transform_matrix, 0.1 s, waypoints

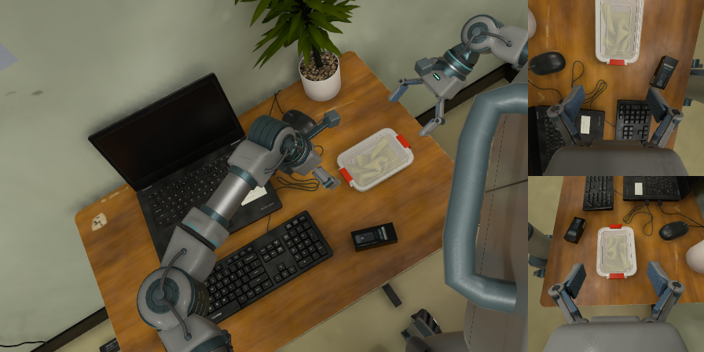R 533 -297 156, 3 76 -64, 100 -3 1, 96. L 542 -88 160, -1 -36 -93, -100 3 0, 96. Camera 109 80 1072, 47 -5 -88, -49 -84 -22
right matrix: 0.014 0.999 0.029 0.533 0.645 -0.031 0.764 -0.297 0.764 0.008 -0.645 0.156; gripper: 0.096
left matrix: -0.028 -1.000 -0.011 0.542 -0.932 0.030 -0.361 -0.088 0.362 0.000 -0.932 0.160; gripper: 0.096

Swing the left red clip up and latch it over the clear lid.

done
